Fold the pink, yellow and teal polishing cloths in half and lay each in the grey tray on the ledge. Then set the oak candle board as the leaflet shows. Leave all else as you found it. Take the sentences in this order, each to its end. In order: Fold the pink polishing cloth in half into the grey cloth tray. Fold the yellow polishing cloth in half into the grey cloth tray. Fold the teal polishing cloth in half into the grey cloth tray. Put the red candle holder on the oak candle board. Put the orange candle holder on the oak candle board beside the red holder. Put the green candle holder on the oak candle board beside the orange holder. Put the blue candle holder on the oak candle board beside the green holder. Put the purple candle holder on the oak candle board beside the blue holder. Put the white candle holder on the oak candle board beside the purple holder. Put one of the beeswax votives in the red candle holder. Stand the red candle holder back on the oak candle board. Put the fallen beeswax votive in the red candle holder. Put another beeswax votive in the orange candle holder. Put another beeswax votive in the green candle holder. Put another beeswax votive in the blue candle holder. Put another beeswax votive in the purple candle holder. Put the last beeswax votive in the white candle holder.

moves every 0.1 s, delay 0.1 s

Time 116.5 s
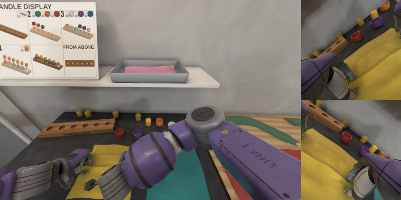C535 R473629299500600501504499600020t516531623i521560625m504572625r488562621e538555298 L426629301500600501496501400025t515471623i521440624m504423625r487436622e374542235 E500535

Rm500493499r500498500 Lm500510498r500501500
Ri499492497 Lt501490496i500506498m500509498r500502500
Rt501510497m500496500r500498500 Lt501492497i499506498m500506499r500503500
Ri500491497 Li499507498m500505500r500503500
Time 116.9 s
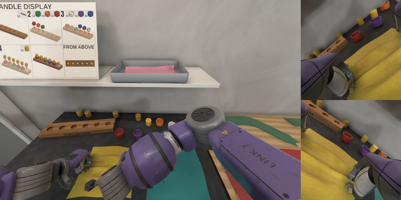C535 R473629299500600501504499600005t516541620i520555623m504566624r488559621e538555298 L426629301500600500496500400005t516459620i521445623m504432623r487438622e374542235 E500535

Rm500496499r500498500 Lt501491497i499508498r500503500
Rt501508497i500491497r500498500 Lt501490497m500504500
Rt501506498i500492498m500497500r500498500 Li500509497m500504499r500503500
Rr500498500 Lt501491497
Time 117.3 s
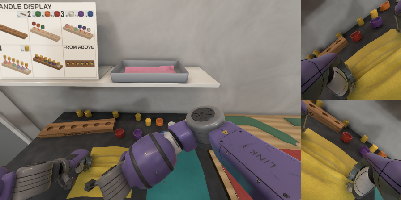C535 R473629299500600501504499600003t516541621i520555624m504563623r488557621e538555298 L426629301500600500496500400003t516459621i520446624m504435624r487441622e374542235 E500535

Rt500504499i500494498m500499500 Lt500493498i500508498m500503500r500503500
Rt500502500i500495499r500498500 Lt500496499i499506498
Rt500500501i500496500m500500501 Lt500499500i499505499m500500501
Rt500498501i500498500m500501501 Lt500501501i499504499r500502500
Rt500498501r500499500 Lt500503502i500503500m500499501
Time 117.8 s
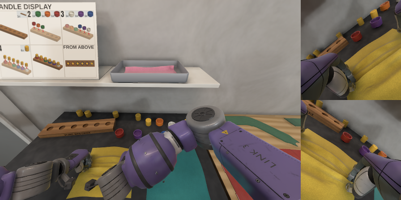C535 R473629299500600501504499600004t516539622i521553625m504562624r488555622e538555298 L426629301500600500496500400002t515458621i521446625m504438624r487444622e374542235 E500535

Rt500498501r500498500 Lt500504502i500502500
Rt500498501i500499500
Rr500499500 Lr500501500
hold
R500503498501500500500t500501500i500498500m500499501 L499503498501500500500t500498499i500503499m500500501
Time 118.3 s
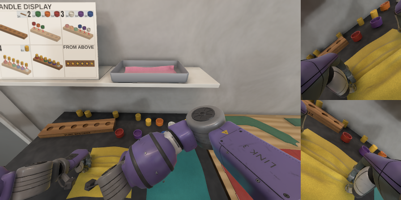C535 R473629299500600501504499600006t515537623i521553625m504563625r488553622e538555298 L426629301500600500496500400005t515463623i521447625m504438624r487446622e374542235 E500535

R500503498504500500500t500505499i500495499m500498500e498508497 L499503498505500500500t501494498i500505498m500501500
R500503497507500500500t501508497i500494497m500497499e497512496 L499503497507500500500t501492498i500506498m500502500
R500503497509500499500t501509497i500493497m500497499r500499500e495513495 L499503497508500500500t501492498
R500503499508500499500 L500503498508500499500
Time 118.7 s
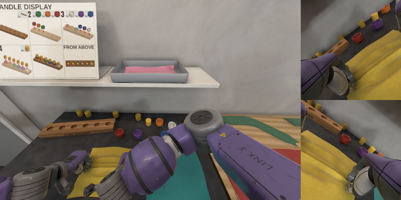C535 R473629299500600508504492600003t515538623i521552625m504561625r488553622e538557297 L426629301500600508496508400003t515461623i521448625m504439625r487447622e374542234 E500535

R500503500i499493498 L500503500t501492498i499507498r500501500
R500503501 Lm500501500
L500503501m500502500r500502500
Re502505499 Li499507497
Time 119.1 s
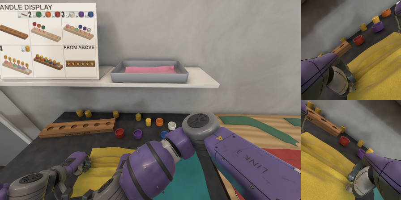C535 R473629299500599514504486599002t514539623i521552625m504560624r488552622e536559297 L426629301501599514496514401002t515461623i521448625m504440625r487447622e373542233 E500535

Rm500499500 Lt501491497i500508497
R501502501r500499500e504507498 Lm500502499r500501500
Re503506498 L500502501
hold
